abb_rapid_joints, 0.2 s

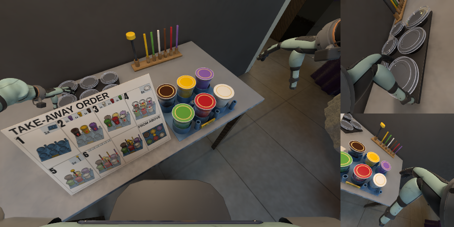R joints 56 98 -32 128 110 -79 61, 420 -288 327, 0 0 -100, 97 25 0, 81, tips 9 -24 96, 19 102 98, 3 101 103. L joints 48 72 -65 55 136 -41 -38, 541 520 36, 0 0 -100, -94 33 0, 81, tips 14 16 100, 19 -90 101, 4 -102 98. Torso joints 287. Base. Head 0 52. Camera 109 1 583, 55 0 -83, 0 -100 0
T_ROB_R: MoveAbsJ [56.4,97.9,-31.6,128.0,110.4,-79.2,61.3], vmax, fine, tool0;
T_ROB_R: g_MoveTo 80.6;
T_ROB_R: Set_thumb [9.2,-24.5,96.3];
T_ROB_R: Set_index [19.4,101.8,97.9];
T_ROB_R: Set_middle [3.0,101.0,103.4];
T_ROB_L: MoveAbsJ [48.1,72.0,-65.1,55.4,136.2,-41.1,-37.5], vmax, fine, tool0;
T_ROB_L: g_MoveTo 80.6;
T_ROB_L: Set_thumb [13.5,15.9,99.9];
T_ROB_L: Set_index [19.2,-90.4,100.8];
T_ROB_L: Set_middle [3.6,-101.6,97.9];
Set_torso [287.4];
Set_base [0.0,0.0,0.0];
Set_head [0.0,51.6];

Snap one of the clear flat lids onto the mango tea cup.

T_ROB_R: MoveAbsJ [56.3,98.0,-31.5,128.0,110.4,-79.1,61.2], vmax, fine, tool0;
T_ROB_R: Set_thumb [9.1,-24.6,96.2];
T_ROB_R: Set_middle [2.9,101.3,103.6];
T_ROB_L: MoveAbsJ [51.9,76.1,-68.5,62.5,131.1,-39.4,-28.6], vmax, fine, tool0;
T_ROB_L: Set_thumb [13.4,12.0,101.2];
T_ROB_L: Set_index [18.8,-86.0,101.9];
T_ROB_L: Set_middle [3.7,-101.6,97.8];
